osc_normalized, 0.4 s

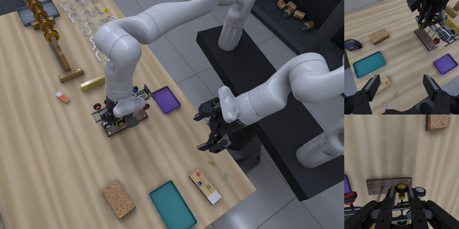R 711 -14 131, 12 2 -99, 98 15 12, 25. L 519 158 216, 54 -20 -82, -35 -94 0, 85. Camera 744 364 828, -25 -41 -88, -91 40 7

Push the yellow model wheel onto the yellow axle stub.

[0.010, -0.048, 0.000, 0.000, 0.000, 0.000, 1.00, 0.000, 0.000, 0.000, 0.000, 0.000, 0.000, -0.99]
